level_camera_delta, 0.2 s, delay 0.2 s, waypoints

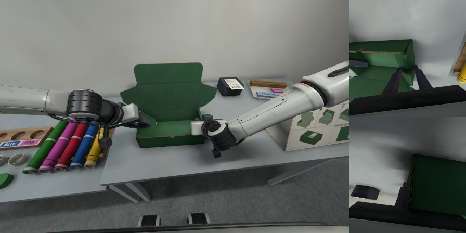R 116 439 382, -6 62 78, -100 1 -8, 9. L -142 402 325, 25 85 47, -95 32 -6, 44. Base. Camera 465, 0 73 68, 100 0 0

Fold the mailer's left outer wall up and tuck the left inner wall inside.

R502516507505501499497 L493516521523494524496 B500500500
